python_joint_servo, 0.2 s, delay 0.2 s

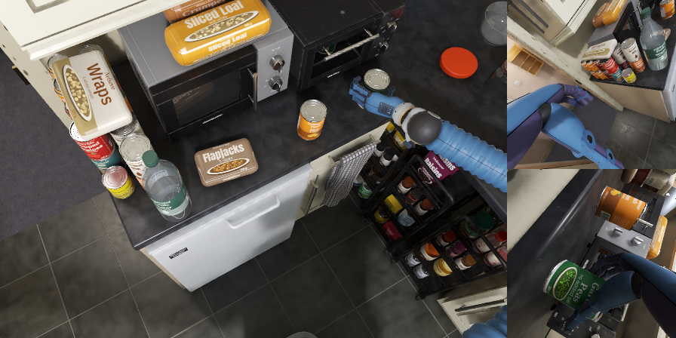R joints 118 87 -107 114 44 -30 -25, 761 -613 983, 75 -53 -39, 58 82 0, 94, tips 14 -13 142, 23 95 143, 6 96 143, -11 96 138. L joints 122 64 -71 87 101 -92 -1, 700 495 1267, 0 0 -100, -87 50 0, 116, tips 15 27 139, 23 -111 142, 6 -111 142, -10 -112 137. Torso joints 228. Camera 304 64 1977, 36 -20 -91, -48 -88 0
right.servo_j([2.060, 1.527, -1.866, 1.991, 0.774, -0.516, -0.439])
right.gripper.move(0.094)
right.move_thumb(0.014, -0.013, 0.142)
right.move_index(0.023, 0.095, 0.143)
right.move_middle(0.006, 0.096, 0.143)
right.move_ring(-0.011, 0.096, 0.138)
left.servo_j([2.128, 1.116, -1.244, 1.512, 1.767, -1.612, -0.022])
left.gripper.move(0.116)
left.move_thumb(0.015, 0.027, 0.139)
left.move_index(0.023, -0.111, 0.142)
left.move_middle(0.006, -0.111, 0.142)
left.move_ring(-0.010, -0.112, 0.137)
torso.move(0.228)

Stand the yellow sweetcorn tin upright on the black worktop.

right.servo_j([2.081, 1.538, -1.833, 2.020, 0.830, -0.564, -0.481])
right.gripper.move(0.093)
right.move_thumb(0.015, -0.013, 0.141)
right.move_middle(0.006, 0.095, 0.143)
right.move_ring(-0.011, 0.097, 0.138)
